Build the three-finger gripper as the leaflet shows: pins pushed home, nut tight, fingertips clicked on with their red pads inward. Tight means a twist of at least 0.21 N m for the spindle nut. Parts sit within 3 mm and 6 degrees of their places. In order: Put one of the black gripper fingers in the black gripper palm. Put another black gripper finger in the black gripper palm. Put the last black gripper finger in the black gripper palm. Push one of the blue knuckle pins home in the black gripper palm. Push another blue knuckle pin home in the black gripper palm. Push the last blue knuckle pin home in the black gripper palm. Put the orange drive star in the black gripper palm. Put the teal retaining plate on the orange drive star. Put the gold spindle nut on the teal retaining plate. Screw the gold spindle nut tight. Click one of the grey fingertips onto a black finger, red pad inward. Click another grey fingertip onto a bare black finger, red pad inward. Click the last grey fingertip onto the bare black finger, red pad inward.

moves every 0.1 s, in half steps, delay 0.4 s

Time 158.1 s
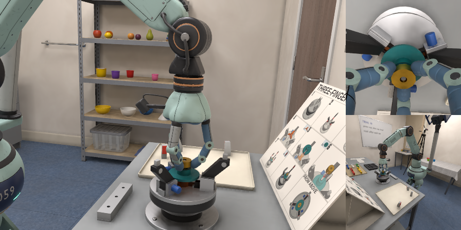C514 R510561405501600500561499579022t500481646i517509646m484510646e438453425

R500498500502552499500
R500498500502552499500
R500498500500552500500
R500498500500552500500
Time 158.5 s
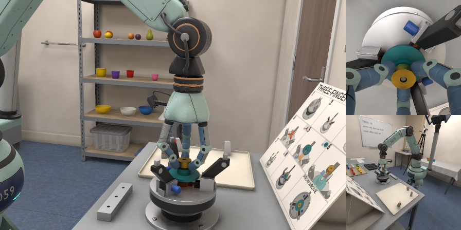C514 R510561405501600500592499540022t500481646i517510646m484510646e438453425

R500498500500552500500
R500498500500554500500
R500498500500552500500
R500498500500552500500
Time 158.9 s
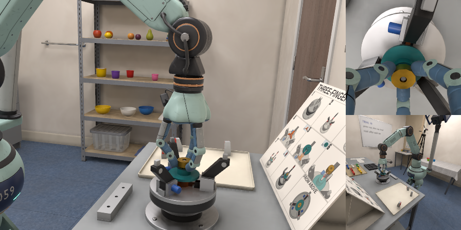C514 R510561405501600500600499497023t500481646i517510646m483510646e438453425

R500498500500552500500
R500498500500552500500
R500498500500552500500
R500498500500552500500
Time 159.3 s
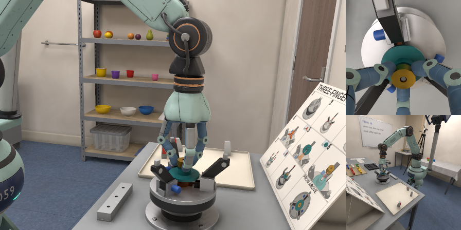C514 R510561405500600500591500458023t500481646i517510646m483510646e438453425

R500498500499552498500
R500498500499554498500
R500498500500552500500t500522489i472487483m526483482
R500498500500550500500t500524487i469485479m528481479
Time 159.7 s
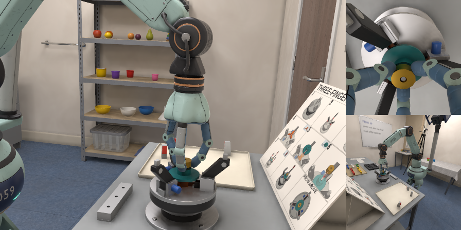C514 R510561405500600500567500426023t500481646i517509646m483510646e438453425

R500498500500538500500t500527485i466484476m530479476
R500498500500526500500
R500498500500520500500
R500498500500518500500t500526485
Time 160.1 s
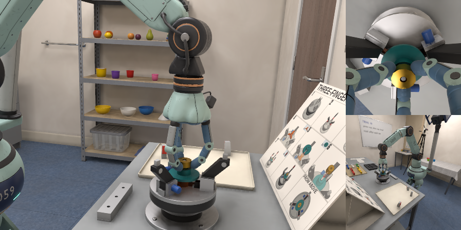C514 R509561405501600500534500406023t500481646i517509646m484511646e438453425

R500500500500500500500
hold
hold
Ri465485476m529477476
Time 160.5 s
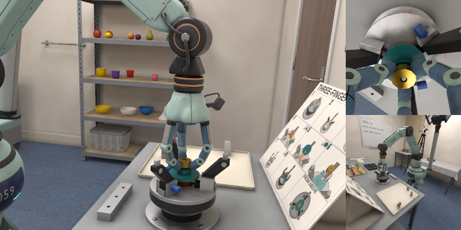C514 R509561405500600500511500401022t500481646i518509646m484511646e438453425

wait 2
R500500500500504500500
R500500500500510500500
R500500500500510500500
hold
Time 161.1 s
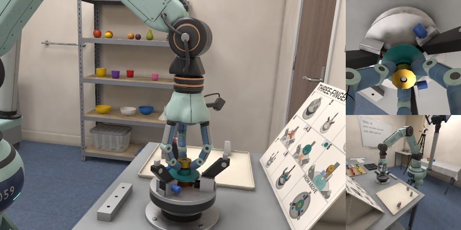C514 R509561405500600500512500401022t500481646i517509646m484511646e438453425

hold
Rt500518491i476489486m521485486
Rt500504499i494497498m505496498
Rt500498500i501501500m499501500
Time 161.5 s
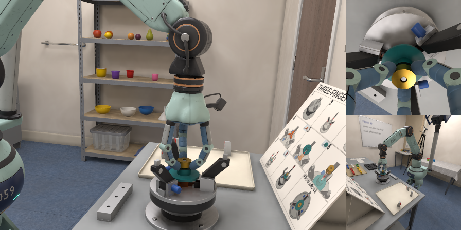C514 R509561405500600500508500400022t500481646i517509646m484511646e438453425

R500500500t500496500i503502500m497501500
Rt500494500i505504500m494503500
Rt500493500i506505500m493502500
Rt500495500i504503500
Rt500498500
Rm499500500
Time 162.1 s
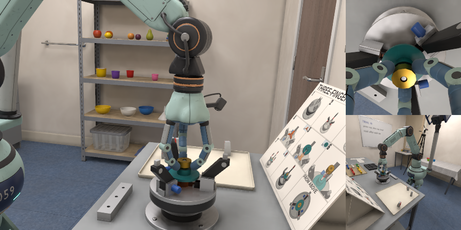C514 R509561405500600500507500400026t500479647i519510647m483512647e438453425

hold
hold
R500490500
R500478500
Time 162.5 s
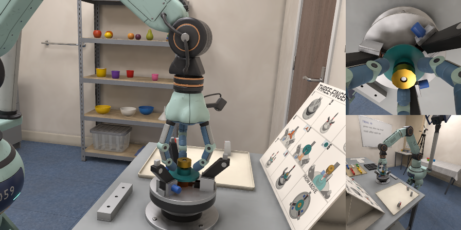C514 R509561405500600500507500400040t500472647i525514647m476514647e438453425

R500460504
R498444516500498500500
R495444543500492500500
R491452572500484500500t500498500i501501500m498501500
R490470596500480500500
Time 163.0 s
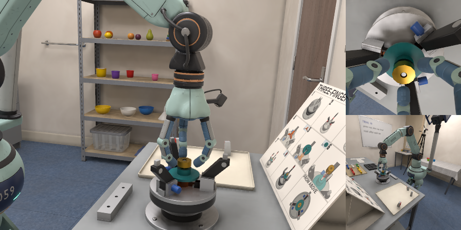C514 R509558405501600500507500400040t500472647i525514647m476514647e437453425

R489488609501478502500
R486504615501478502500
R488512614502478499500
R488522614502478499500
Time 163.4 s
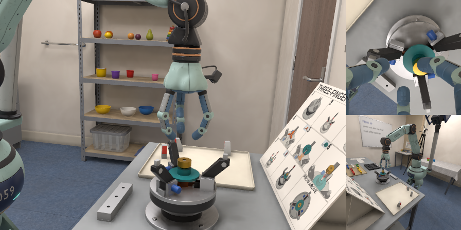C514 R508547417501600500515500401042t500471647i525514647m475515647e431447430

R488532612503478501500
R489540609503478501500
R488546603502480499500
R490554601502480499500
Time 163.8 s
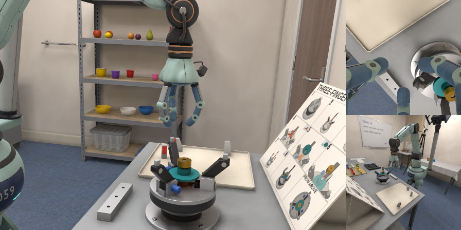C514 R505548442501600500531500405044t500470647i526515647m474515647e428445437

R489562599502480499500
R490566585502482499500
R491566570502486499500
R495552543502492499500
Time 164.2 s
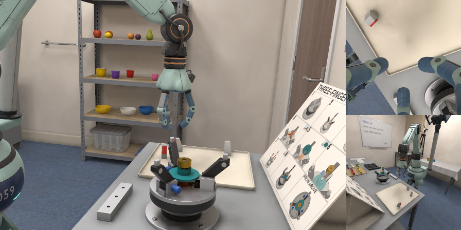C514 R503556462500600500545500410044t500470647i526515647m474515647e431447445

R498534522502496499500
R501516508
hold
R499500498500500500500
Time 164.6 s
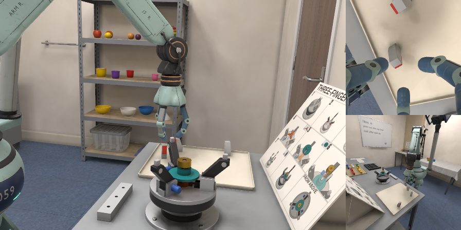C514 R500571483500600500557500418044t500470647i526515647m474515647e438453454

hold
R500502500
R500508500
R498514501
R497524499501500502500
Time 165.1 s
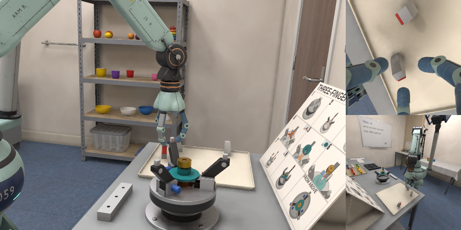C514 R500574484501600501558500418044t500470647i526515647m474515647e440455456

R497530499
R499532498
R499530498500498500500
R500528500
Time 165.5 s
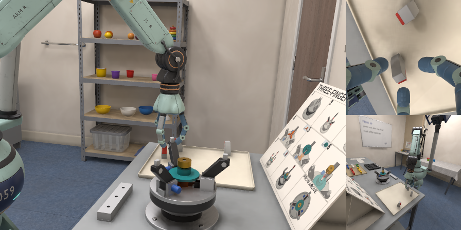C514 R500577484501600501558500418044t500470647i526515647m474515647e441456457

R498524501
R500516500
R500512500
hold
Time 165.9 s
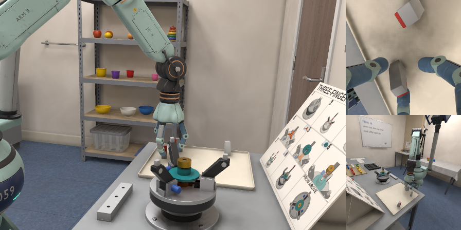C514 R500583484500600501558501419044t500470647i526515647m474515647e444459457

R500502500
Rt500505500i495497500m504497500
hold
Rt500505500i495497500m504497500
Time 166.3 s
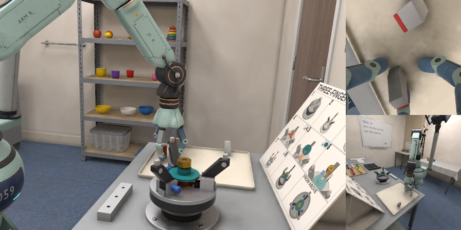C514 R500587484500600501558501419044t500470647i526515647m474515647e446461458

Rt500505500i495497500m505497500
Rt500505500i495497500m505498500
Rt500505500i495497500m505498500
Rt500505500i495497500m505497500
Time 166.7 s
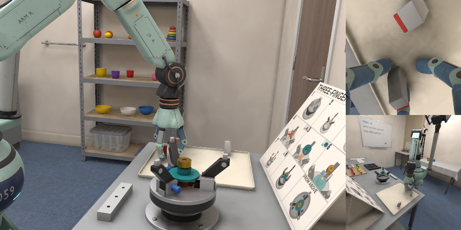C514 R500587484500600501558501419036t500475647i522513647m477513647e446461458

Rt500505500i495497500m505497500
Rt500501500i495497500m501499500
Ri495497499
Rt500499499i495497499
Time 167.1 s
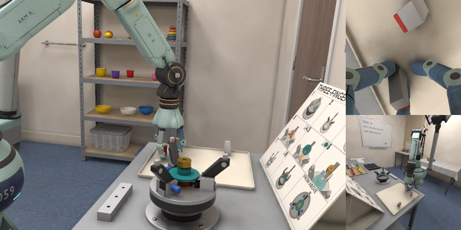C514 R500587484500600501558501419024t500480647i517509647m482511647e446461458

Ri495497499
Ri496498500
Ri496498500
Ri496498500
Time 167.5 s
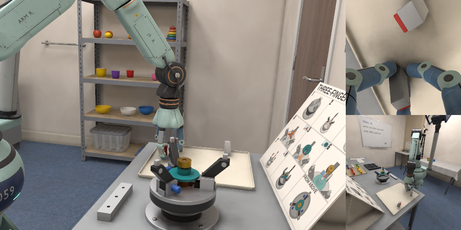C514 R500587484500600501558501419018t500481647i511506647m483511647e446461458

Rt500503499i497498498m505496498
Rt500509497i491495494m512493494
Rt500511495i489494491m515491492
Ri490494493
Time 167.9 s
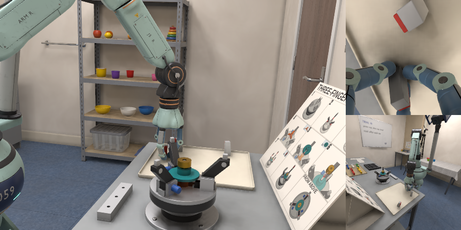C514 R500587484500600501558501419015t500480646i506504647m483510647e446461458

R500498500
R500494500
R499486498i490494493
R500468489t500510495m514491492
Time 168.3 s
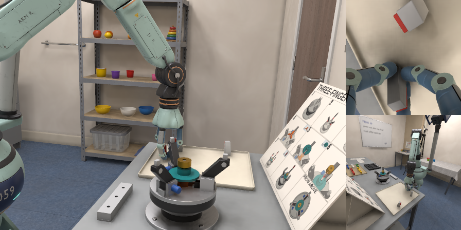C514 R500587484500600501558501419011t500482646i504502645m485509646e446461458

R501450476500498500500i489494493
R503434454500494500500t500511495m514490492
R505426436498492501500
R506424422498492501500t500512495i488493492m516489491
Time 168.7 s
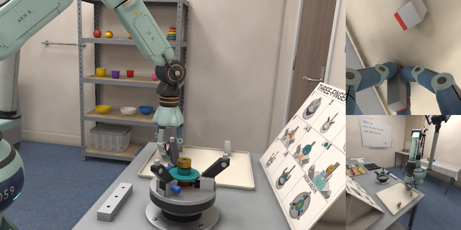C514 R499585484500600501558501419011t500482646i504502645m485509646e445460458

R506428416498490501500t500513493i486492490m517488489
R507432412498490501500
R508438409498490501500t500514493
R509442407496490501500
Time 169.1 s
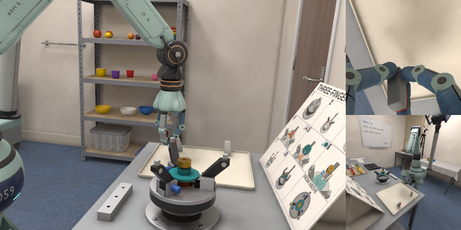C514 R500570473500600501562501421010t500482646i504502645m485509646e439453452

R509446402496490501500
R510454399498488501500
R509466400498488501500
R507486418496490501500
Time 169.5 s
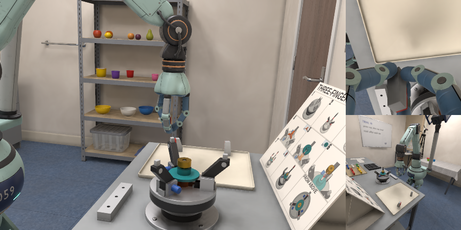C514 R502556453500600500568500427010t500482645i504502645m486509646e431446443

R505504440496494501500
R504514466
R502518489
R499512498499498498500
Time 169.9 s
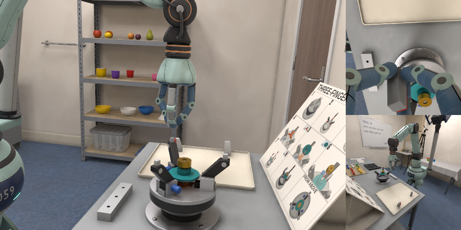C514 R504547431500600499574500433010t500482645i504502645m486509646e427444436

hold
Ri487493491m516487489
hold
R503500501498502501500t500515493i486492490m518486488
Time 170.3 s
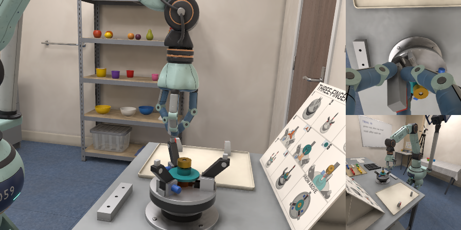C514 R505550425500600498575499434010t500482645i504502645m486509646e429445434

R503502501498504505500t500516492i485492489
R503504501499504509500m519485487
R503504501497504510500
R501504502497506508500
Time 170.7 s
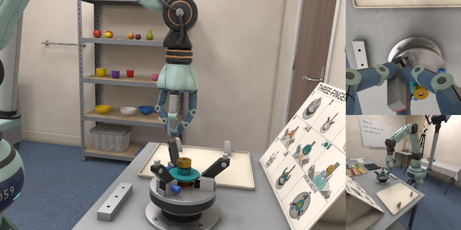C514 R505550425500600498576499434010t500482645i504502645m486509646e429445434

R501506502498504505500
R500510500
R500512500
R500508504495500498500
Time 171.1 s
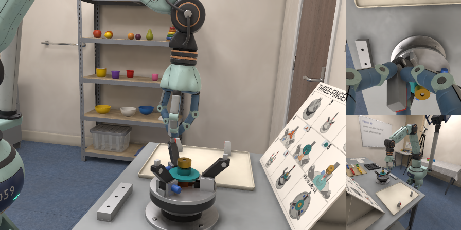C514 R505550425494600496573502432010t500483645i504502644m486509646e432447434

R498506507490500495500
R497506510490502495500
R498508507490502497500i486492491
R499510503
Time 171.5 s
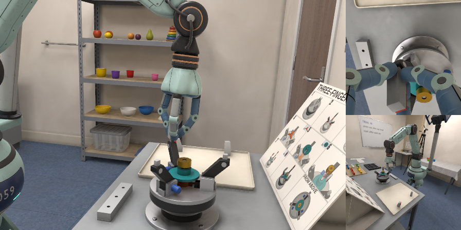C514 R505552425493600495573502431010t500483645i504502644m486509646e433448434

R500514500
R499516498
R499518498
R499520498500500500500
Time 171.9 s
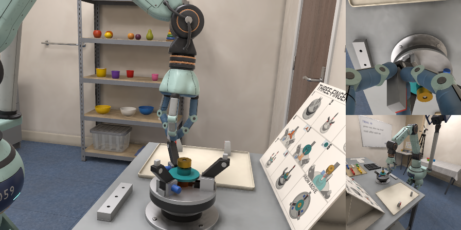C514 R505553427495599488572495431010t500483645i504502644m486509646e433448436

R499520498
R502500499
R500500500t500515493i484491487m520488488
hold
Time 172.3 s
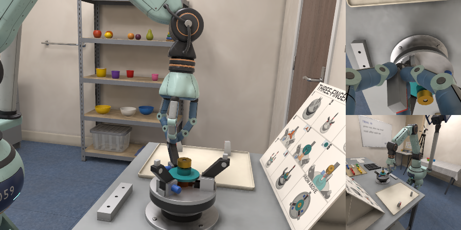C514 R505555427495599488572495431009t500483645i503502644m486509646e433448436

hold
hold
hold
R499502498
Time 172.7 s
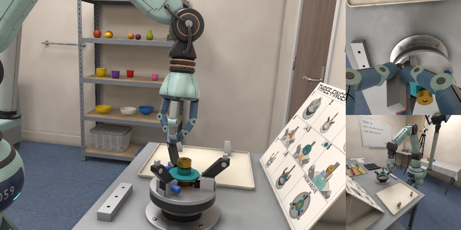C514 R505555427495599487572495431009t500483645i503502644m486509646e433448436

R500496496510500505500
R502492493520500507500
R503490492522500507500
R502492495519500505500i484491488m520486487
R499494498
hold
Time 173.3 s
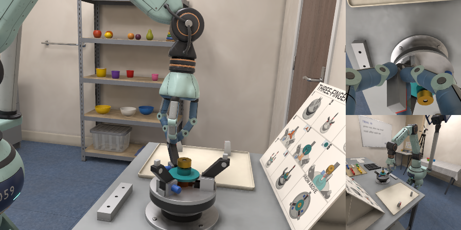C514 R504555427494599490572498431009t500483645i503502644m486510646e434449435

R499498503
R499502503
hold
hold
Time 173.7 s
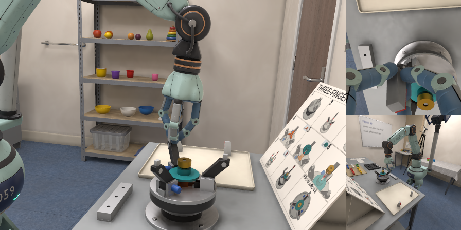C514 R505554425490599503572509431009t500483645i503502644m486510646e435450432

hold
Rt500508497i492495495m510492495
Rt500501500i499500500m501500500
Rt500498500i502501500m498501500
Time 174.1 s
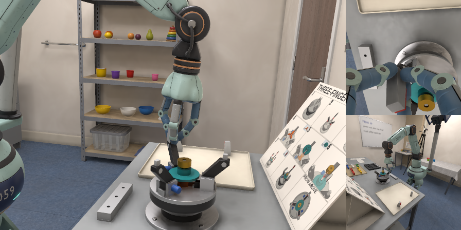C514 R505554426490599503572509431009t500483645i503502644m486510646e435450432

Rt500496500i503502500m497502500
Rt500489499i515509500m491504499
Rt500487500i520511501m488505500
Rt500493500m492503500
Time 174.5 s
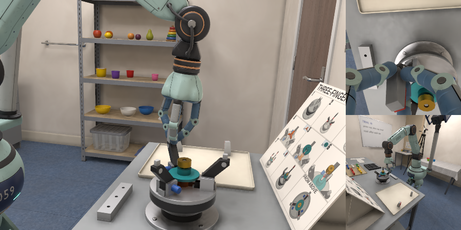C514 R505554426490599503572509431012t500482646i504502645m485511647e435450432

Rt500499501i510506502m497501501
hold
hold
hold
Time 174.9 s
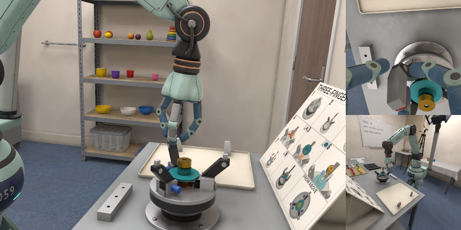C514 R505554426490599503572509431037t500470646i518511645m476515646e435450432

hold
R502492499
R502478499502500499500
R504456499
R506438500
